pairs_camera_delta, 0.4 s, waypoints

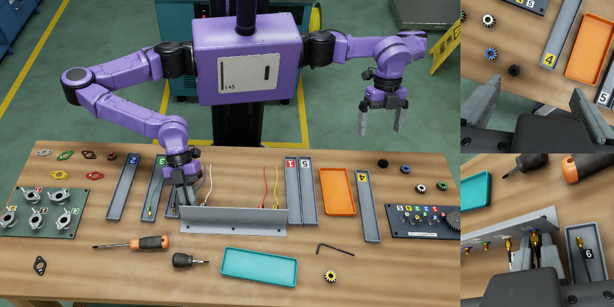R -109 146 1056, 20 96 18, -95 15 27, 14. L 421 -69 1076, 5 87 49, -99 9 -7, 94. Base. Camera 950, 0 -63 -78

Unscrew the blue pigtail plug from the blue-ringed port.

R: position x=-1 y=-2 z=-2 rotation rx=-2.6 ry=+28.2 rz=-22.9 | L: position x=+0 y=+0 z=+0 rotation rx=+0.0 ry=+0.0 rz=-0.1 | base forward=+0 left=+0 turn_left=+0.0
